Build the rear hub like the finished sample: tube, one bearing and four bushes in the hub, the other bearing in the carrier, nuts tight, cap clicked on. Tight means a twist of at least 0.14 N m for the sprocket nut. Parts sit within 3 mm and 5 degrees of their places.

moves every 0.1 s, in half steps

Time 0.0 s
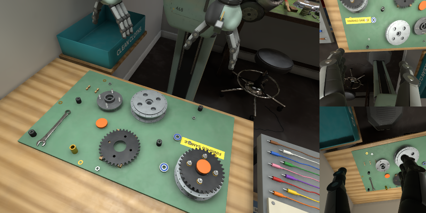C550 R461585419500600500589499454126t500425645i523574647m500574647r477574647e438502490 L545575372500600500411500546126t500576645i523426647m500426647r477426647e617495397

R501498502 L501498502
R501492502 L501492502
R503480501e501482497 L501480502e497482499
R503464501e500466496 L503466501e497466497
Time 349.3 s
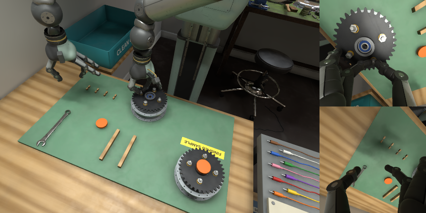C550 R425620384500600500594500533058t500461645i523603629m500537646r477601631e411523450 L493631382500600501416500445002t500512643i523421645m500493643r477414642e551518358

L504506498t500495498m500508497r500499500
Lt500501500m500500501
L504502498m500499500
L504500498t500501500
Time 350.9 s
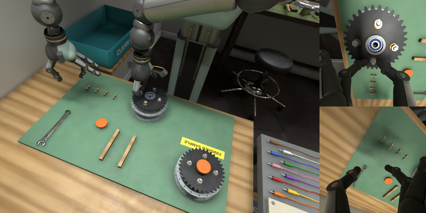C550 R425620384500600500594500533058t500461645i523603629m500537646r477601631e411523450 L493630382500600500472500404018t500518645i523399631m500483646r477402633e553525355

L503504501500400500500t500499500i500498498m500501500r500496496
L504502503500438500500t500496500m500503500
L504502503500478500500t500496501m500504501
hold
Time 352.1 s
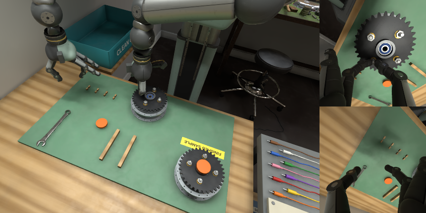C550 R425620384500600500594500533058t500461645i523603629m500537646r477601631e411523450 L493630382500600500520500402002t500512644i523410639m500492644r477407637e554530353

L504504503500506500500i500501500m500528483r500503502
L504506503500532500500m500529483r500505503
L503508501500558500500t500479488i500501501r500506504e491484509
L505508502497568499500i500505503r500505503e488478512
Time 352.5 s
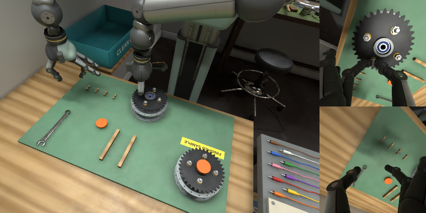C550 R425620384500600500594500533058t500461645i523603629m500537646r477601631e411523450 L492630382499600501500501400002t500511643i523411640m500492644r477413641e554528354

L505510502497572499500t500479489m500530481r500503502e488480512
L504510500499574498500i500503501e488482512
L506510499500568500500i500502501
L508510498498544501500i500503501
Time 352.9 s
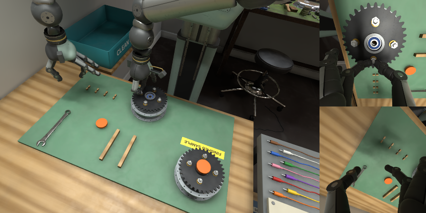C550 R425620384500600500594500533058t500461645i523603629m500537646r477601631e411523450 L492630382500600501451501413001t500511643i523416642m500492644r477416643e552523356

L507510497497518499500t500480489i500504502r500499499
L507508497t500486493i500497498m500522488r500494496
L509506496t500499499i500486492m500504498r500487491
L509504496t500508502i500484490m500492502r500485489
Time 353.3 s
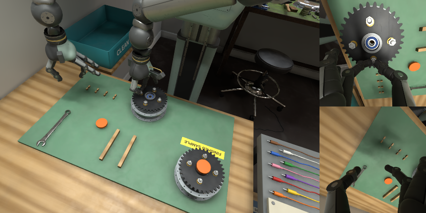C550 R425620384500600500594500533058t500461645i523603629m500537646r477601631e411523450 L492630382500600501445501417002t500511643i523413641m500492645r477411639e552522356

L507500497t500509502i500488491m500489502r500487490
L508496498t500509502m500488503
L505494502t500506501i500496497
Lt500502500m500498500
